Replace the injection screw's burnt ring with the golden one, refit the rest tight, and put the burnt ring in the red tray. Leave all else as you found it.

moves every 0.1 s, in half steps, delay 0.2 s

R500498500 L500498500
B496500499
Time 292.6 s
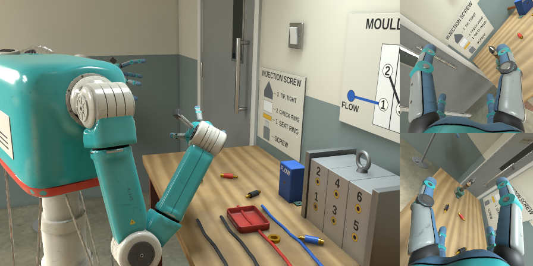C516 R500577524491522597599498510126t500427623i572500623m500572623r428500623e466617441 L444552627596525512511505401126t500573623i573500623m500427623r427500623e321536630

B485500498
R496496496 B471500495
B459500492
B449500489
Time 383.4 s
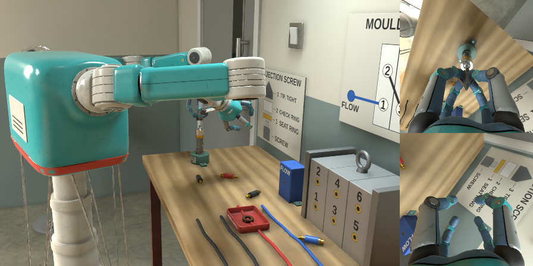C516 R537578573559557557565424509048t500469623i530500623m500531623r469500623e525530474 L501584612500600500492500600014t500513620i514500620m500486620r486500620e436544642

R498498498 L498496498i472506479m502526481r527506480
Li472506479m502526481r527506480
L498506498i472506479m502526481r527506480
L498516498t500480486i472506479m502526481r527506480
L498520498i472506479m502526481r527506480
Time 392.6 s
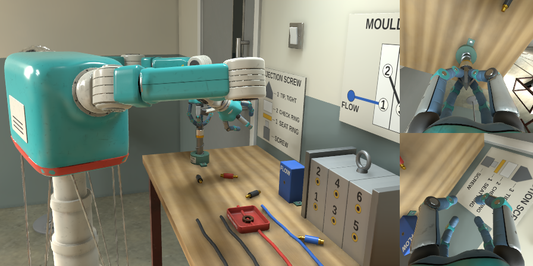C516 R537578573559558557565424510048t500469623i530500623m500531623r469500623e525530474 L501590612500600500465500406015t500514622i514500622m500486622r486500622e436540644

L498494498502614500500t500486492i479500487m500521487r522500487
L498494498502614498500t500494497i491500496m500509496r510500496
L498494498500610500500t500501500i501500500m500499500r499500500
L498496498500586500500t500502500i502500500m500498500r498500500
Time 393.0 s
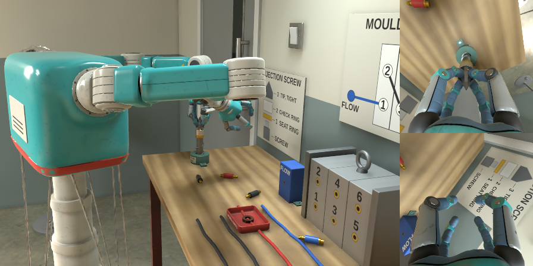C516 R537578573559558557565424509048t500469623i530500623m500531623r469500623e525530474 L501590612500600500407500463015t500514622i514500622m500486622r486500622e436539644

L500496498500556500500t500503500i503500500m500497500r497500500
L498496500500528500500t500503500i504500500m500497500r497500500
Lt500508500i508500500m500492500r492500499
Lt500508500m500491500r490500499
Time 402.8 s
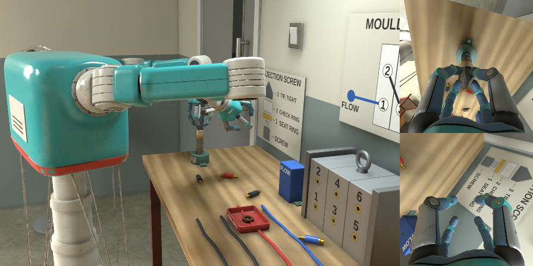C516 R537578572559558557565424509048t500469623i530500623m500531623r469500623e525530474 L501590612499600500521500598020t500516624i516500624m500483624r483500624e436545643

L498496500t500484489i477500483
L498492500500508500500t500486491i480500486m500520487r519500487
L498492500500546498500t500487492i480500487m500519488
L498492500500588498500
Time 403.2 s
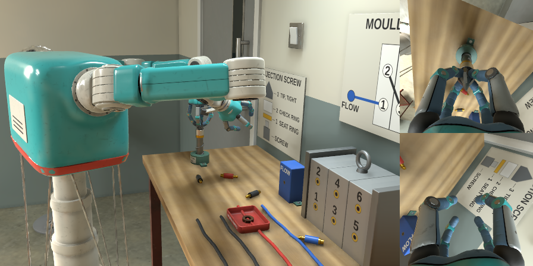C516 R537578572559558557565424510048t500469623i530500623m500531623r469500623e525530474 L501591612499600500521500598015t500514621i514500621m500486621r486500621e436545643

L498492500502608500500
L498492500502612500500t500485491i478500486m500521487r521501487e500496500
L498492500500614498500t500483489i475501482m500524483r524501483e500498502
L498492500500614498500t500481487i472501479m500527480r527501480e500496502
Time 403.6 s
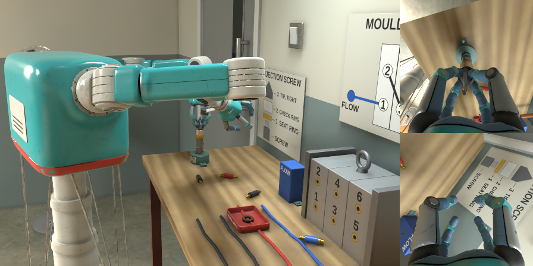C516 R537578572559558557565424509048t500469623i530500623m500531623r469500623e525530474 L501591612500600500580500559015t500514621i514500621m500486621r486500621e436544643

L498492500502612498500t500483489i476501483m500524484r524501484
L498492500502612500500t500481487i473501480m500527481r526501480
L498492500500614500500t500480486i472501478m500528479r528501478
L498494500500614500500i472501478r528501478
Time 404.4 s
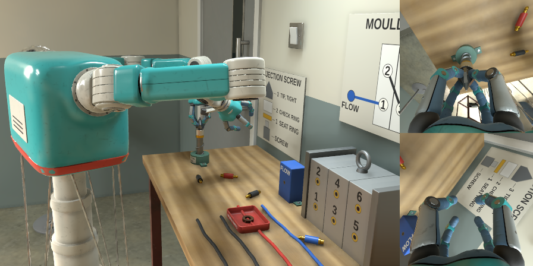C516 R537578572559558557565424509048t500469623i530500623m500531623r469500623e525530474 L501591612500600500551500414014t500514621i514500621m500486621r486500621e436542644

L498494500502614500500i472501478r528501479
L498494500500612500500i472501478r528501479
L498492500500612498500t500482488i474502481m500525483r525502482
L498492500500612498500t500481487i473502480m500526482r526502480
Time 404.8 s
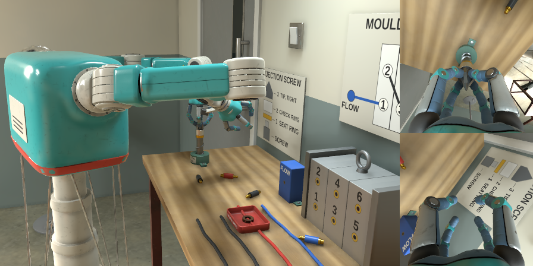C516 R537578572559558557565424509048t500469623i530500623m500531623r469500623e525530474 L501591612500600500471500404014t500514621i514500621m500486621r486500620e436540644

L498494500500614500500t500480486i472502478m500527480r528502478
L498494500500614500500t500484490i477501485m500522486r522501485e502502498
L498492500500612500500t500494497i492501496m500508496r508501496
L498494500500606498500t500501500i501500500m500499500r499500500
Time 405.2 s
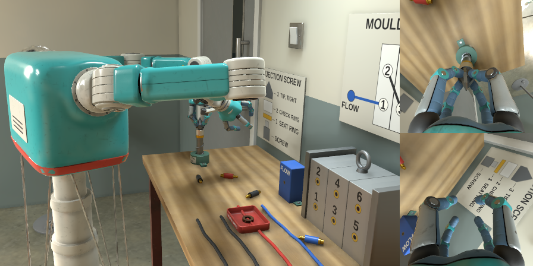C516 R537578572559558557565424509048t500469623i530500623m500531623r469500623e525530474 L501591612500600500409500458015t500514621i514500621m500486621r486500620e436540644

L498494500502580498500t500502500i502500500m500498500r498500500
L498494498502550500500t500503500i502500500m500497500r497500500
L498496498500524500500t500504500i503500500m500497500r496500500
Lt500507501i507500500m500493501r492500501
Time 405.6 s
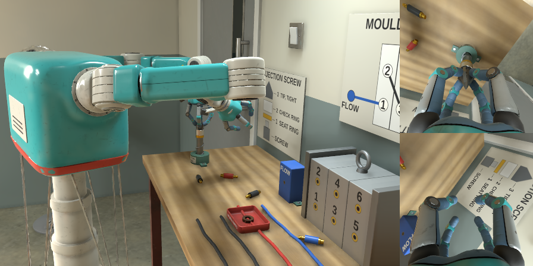C516 R537578572559558557565424509048t500469623i530500623m500531623r469500623e525530474 L501590613500600500401500516020t500517621i517500622m500483621r484500621e436539644

Lt500509501i509500501m500493501r491500502
Lt500506501i506500501m500494501r494500502
L498498498500498502500t500502501
L498498498500486502500m500498501
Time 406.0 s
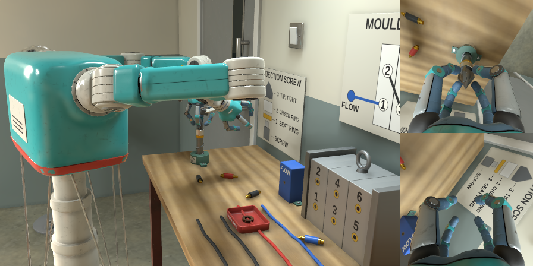C516 R537578572559558557565424509048t500469623i530500623m500531623r469500623e525530474 L501590612500600500402500519036t500526622i525500622m500476622r475500623e436539644

L500498498500468500500
L500498500500436500500
L498496500500406500500
L498496498500390500500
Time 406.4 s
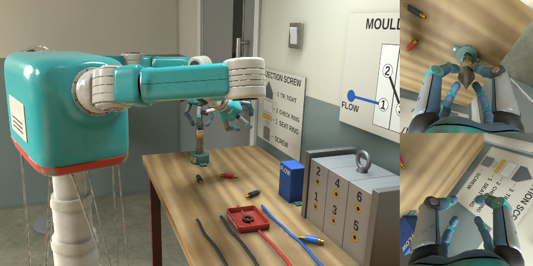C516 R537578572559558557565424509048t500469623i530500623m500531623r469500623e525530474 L501591612500600500400500493038t500525623i525500623m500474623r475500623e436539644

L498498498500388500500
L498498498500388500500e500508500
L498496500500386500500
L498496500500386500500
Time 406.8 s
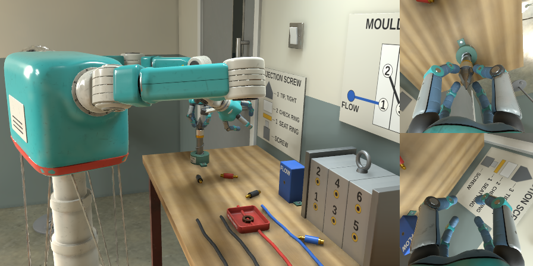C516 R537578572559558557565424509048t500469623i530500623m500531623r469500623e525530474 L501591612500600500437500423038t500525623i525500623m500474623r475500623e436540644

L498496500500388500500
L498498498500388500500
L500498498500388500500
L500496498498388500500e500512498
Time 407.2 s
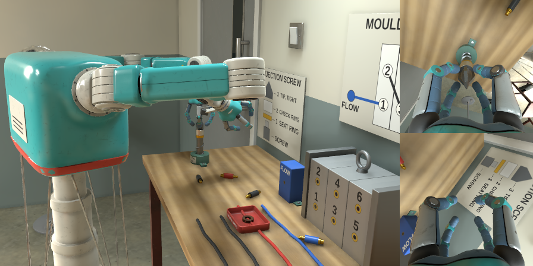C516 R537578572559558557565424509048t500469623i530500623m500531623r469500623e525530474 L501591613500600500515500401038t500525623i525500623m500474623r475500623e436541644

L498496500498386500500
L498498500500386500500
L498498498500388500500
L498496496500388500500
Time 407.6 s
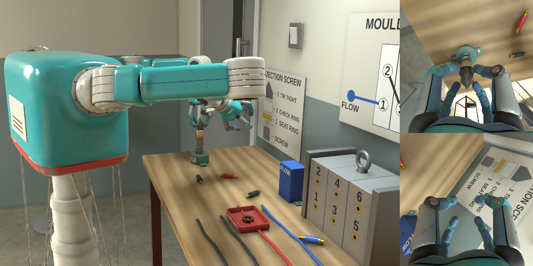C516 R537578572559558557565424509048t500469623i530500623m500531623r469500623e525530474 L501591613500600500584500445038t500525623i525500623m500474623r475500623e436542644

L498496498500388502500
L498498500500388502500
L500498500500388500500
L500496498500388500500
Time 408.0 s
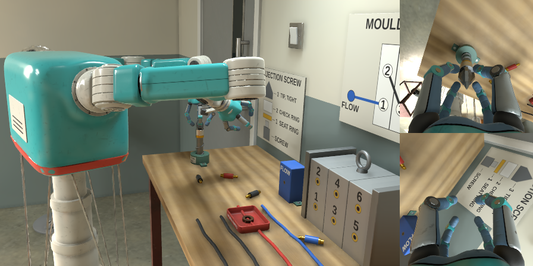C516 R537578572559558557565424509048t500469623i530500623m500531623r469500623e525530474 L501591613500600500597500524038t500525623i525500623m500474623r475500623e436543643

L498496498500386500500t500496500i497500501m500504500r504500500e502514496
L498498498500386500500t500488500i489500501m500512500r512500500
L498498500500394500500t500488500i489500500m500512500r512500500
L498496500500434500500t500495499i494500499m500506499r505500499
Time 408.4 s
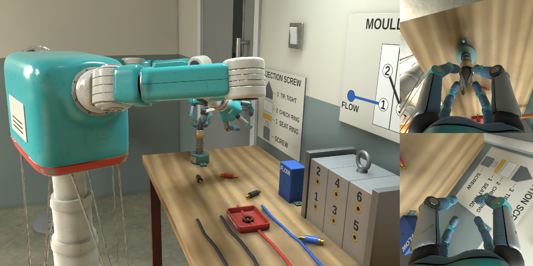C516 R537578572559558557565424510048t500469623i530500623m500531623r469500623e525530474 L501591612500600500547500588030t500521623i522500624m500478624r478500623e436545643

Lt500492494i486500491m500515491r513500492
L498498498500496500500t500485488i475500482m500525482r524500482
Li478500484
Lt500488492i482500489m500519488r520500487
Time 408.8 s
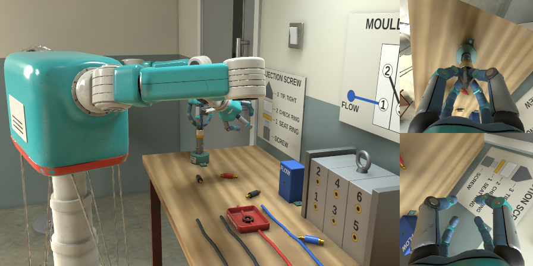C516 R537578572559558557565424509048t500469623i530500623m500531623r469500623e525530474 L501591612500600500519500598016t500514621i514500621m500485621r485500621e436546643

L498494500500510500500
L498494500500548500500t500487493i481500489m500520488r520500487
L498494500500588498500t500487492i481500488m500520487r521500486
L498494500500608498500t500486492i480501487m500521486r522501485
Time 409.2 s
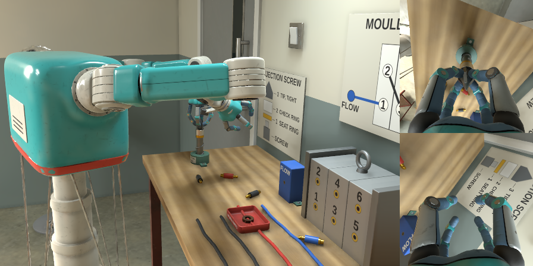C516 R537578572559558557565424509048t500469623i530500623m500531623r469500623e525530474 L501591612499600500533500594015t500514620i514500620m500486621r486500621e436546643

L498494500500612498500i479501487r522501485
L498494500502612500500t500484490i478501485m499523484r524501483
L498494500502612500500t500482488i475501482m499526481r527501480
L498494500500614498500t500481487i474501480m499527479r528501478
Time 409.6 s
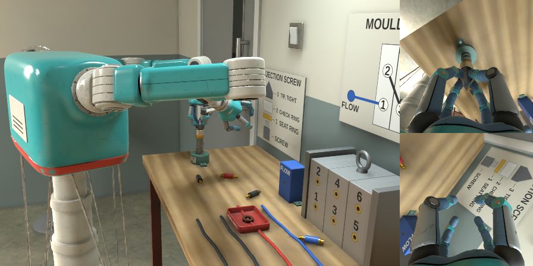C516 R537578572559558557565424509048t500469623i530500623m500531623r469500623e525530474 L501591612500600500591500541015t500514620i514500620m500486621r486500621e436544643

L498494500500614498500i474501480r528501478
L498494500502612498500i474501481m499527480r528501478
L498494500502612500500
L498494500500612500500e500500500
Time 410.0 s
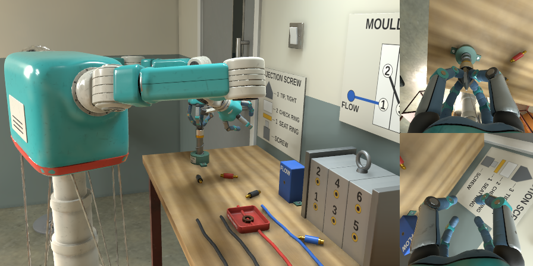C516 R537578572559558557565424509048t500469623i530500623m500531623r469500623e525530474 L501591612500600500592500460014t500514620i514500620m500486620r486500620e436542644

L498494500500612500500i474501481m499527480r528501478
L498494500500614498500i474501481m499527480r528501478
L498494500500614498500i474501481m499527480r528501478
L498494500500612500500i474502481m499527480r528501478
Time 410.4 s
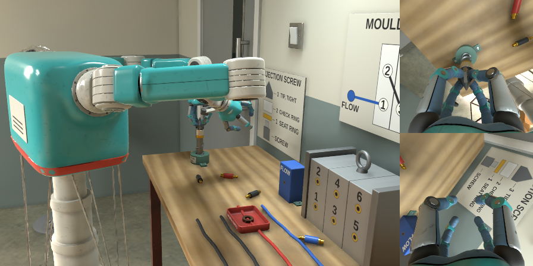C516 R537578572559558557565424510048t500469623i530500623m500531623r469500623e525530474 L501591612500600500532500405014t500514620i514500620m500486620r486500620e436542644

L498494500502612500500i474502481m499527480r528502478
L498494500502614498500i474502481m499526480r528502478
L498494500500614498500i474502481m499526480r528502478
L498494500500612500500i474502481m499527480r528502478
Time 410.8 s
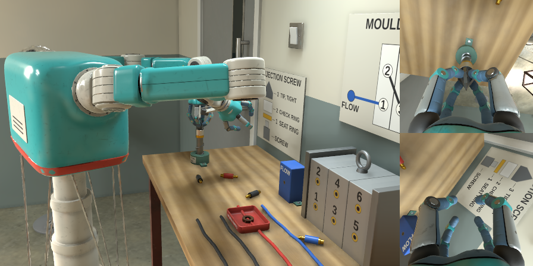C516 R537578572559558557565424509048t500469623i530500623m500531623r469500623e525530474 L501591612500600500451500413014t500514620i514500620m500486620r486500620e436540644

L498494500500612500500t500485491i480502487m499521486r522502485
L498494500500612500500t500495497i492501496m500508496r508501496
L498494500500608498500t500501500i501500500m500499500r499500500
L498494500502580498500t500502500i502500500m500498500r498500500
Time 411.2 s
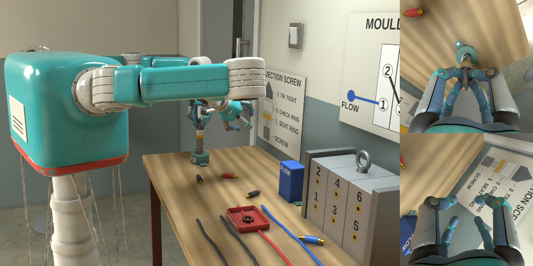C516 R537578572559558557565424509048t500469623i530500623m500531623r469500623e525530474 L501591612500600499403499477015t500514620i514500620m500485621r486500620e436539644

L498496500502548500500t500503500i502500500m500497500r497500500
L498498498500524500500t500504500i503500500m500497500r497500500
L498498498t500507501i506500501m500494501r493500501
Lt500509502i509500502m500494502r492500502
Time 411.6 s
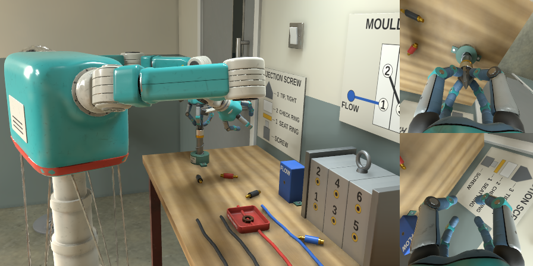C516 R537578572559558557565424509048t500469623i530500623m500531623r469500623e525530474 L501591612500600500402500519022t500518621i518500621m500482621r483500621e436539644

Lt500505502m500494502
L498498498500498500500i504500501m500496501
L498498498500486500500
L498496498500468500500e502508498
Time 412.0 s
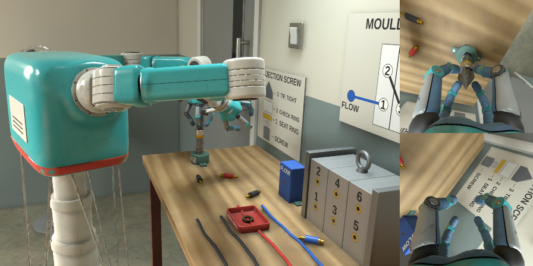C516 R537578572559558557565424509048t500469623i530500623m500531623r469500623e525530474 L501591612500600500402500519036t500525623i525500623m500476623r476500623e436539644

L500496498500440502500m500499500
L500498500500414502500t500501500
L498498500500400500500
L498496498500398500500
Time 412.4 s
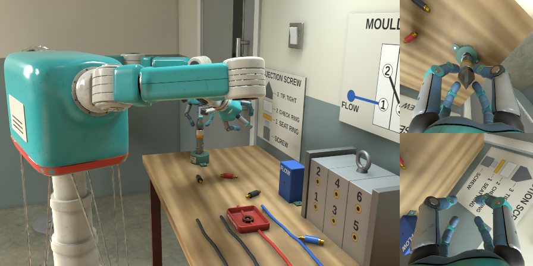C516 R537578572559558557565424509048t500469623i530500623m500531623r469500623e525530474 L501591612499600500403499477037t500525623i526500623m500475623r475500623e436540643

L498496498500398500500
L498496498500398500500
L498498500500400500500
L498498500500398500500
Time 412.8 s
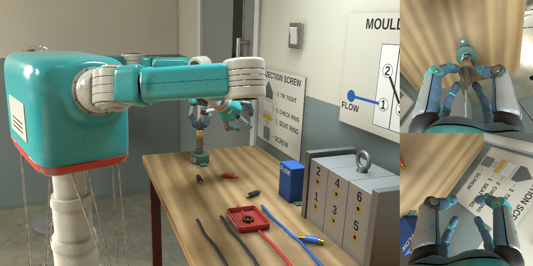C516 R537578572559558557565424509048t500469623i530500623m500531623r469500623e525530474 L501591612500600500445500416038t500526623i526500623m500474623r475500623e436540644

L500496500500398500500
L500496498500398500500e498508500
L498496498500398500500
L498498498500400500500
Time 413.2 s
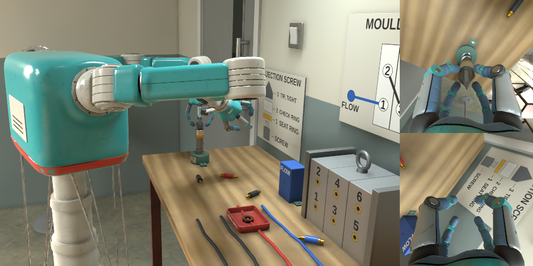C516 R537578572559558557565424509048t500469623i530500623m500531623r469500623e525530474 L501591613500600500517500401038t500526623i526500623m500474623r475500623e436541644

L498498498500398500500
L498498498500398500500t500496500i497500500m500504500r503500500
L498496500500398500500t500488500i489500500m500512500r511500500
L498496500500406500500e502508498
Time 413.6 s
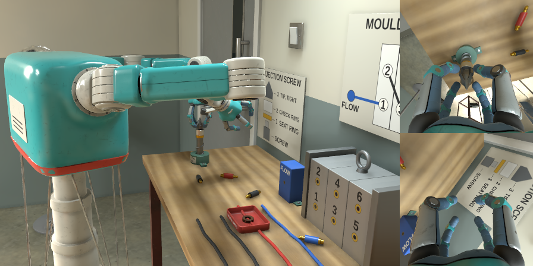C516 R537578572559558557565424509048t500469623i530500623m500531623r469500623e525530474 L501591612500600500580500440037t500525623i525500623m500475623r475500623e436542644

L498498498500440500500t500491500i489500500m500511500r509500500
Lt500492495i489500494m500513493r513500493
L498498500500496500500t500484489i478500484m500524483r523500484
Lt500483488i477500483m500524482r524500483
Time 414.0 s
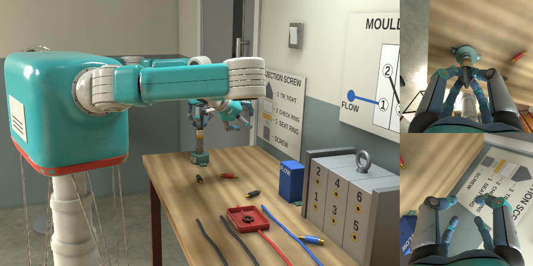C516 R537578572559558557565424509048t500469623i530500623m500531623r469500623e525530474 L501591612500600500598500481018t500515623i515500623m500485624r484500623e436543643

Lt500486491i481500487m500520486r520500487
L498492500500508500500
L498492500500546500500
L498494500500586498500t500485490i479500486m500522485r521500486
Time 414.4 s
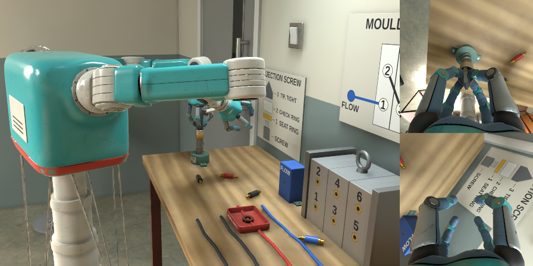C516 R537578572559558557565424509048t500469623i530500623m500531623r469500623e525530474 L501591612500600500598500479015t500514621i514500621m500486621r486500621e436543644

L498494500500604498500t500483489i476500483m500525482r524500483
L498492500502606500500t500481487i474500480m500528479r527500480
L498492500502608500500t500480486i472500479m500529478r528500479
L498494500500608498500
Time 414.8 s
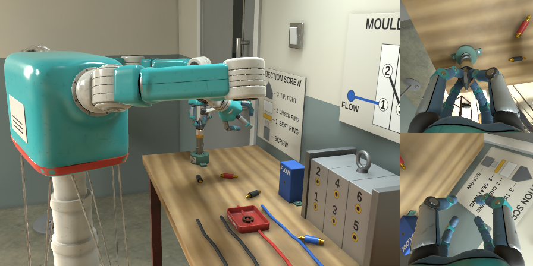C516 R537578572559558557565424510048t500469623i530500623m500531623r469500623e525530474 L501591612500600500562500421015t500514621i514500621m500486621r486500621e436542644

L498494500500608498500
L498494500500602500500
L498494500500564500500
L498494500500524500500
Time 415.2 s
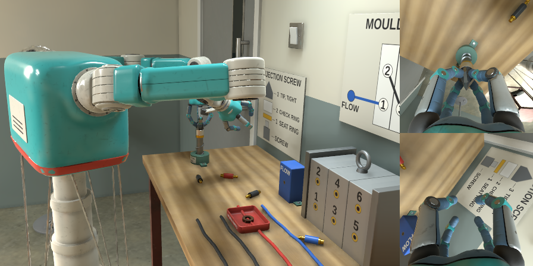C516 R537578572559558557565424509048t500469623i530500623m500531623r469500623e525530474 L501591612500600500488500401014t500514621i514500621m500486621r486500621e436541644

hold
hold
L498494500500508500500
L498494500500516500500
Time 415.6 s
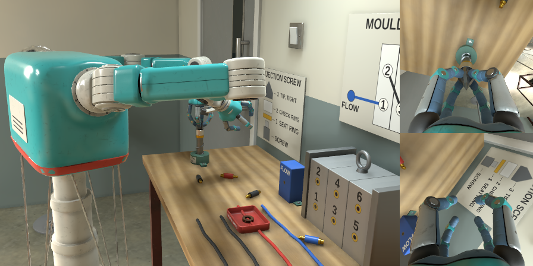C516 R537578572559558557565424509048t500469623i530500623m500531623r469500623e525530474 L501591612500600499479499402014t500514621i514500621m500486621r486500621e436540644

Li472501478r528501479
hold
L498494500502502498500
hold
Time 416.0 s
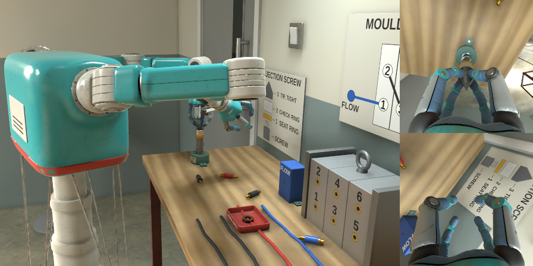C516 R537578572559558557565424509048t500469623i530500623m500531623r469500623e525530474 L501591612499600499472499404014t500514621i514500621m500486621r486500621e436540644

L498494500500502500500i472501478r528501479
Li472501478m501528478r528501479
Li472501478m501528478r528501479
Li472501478m501528478r528501479
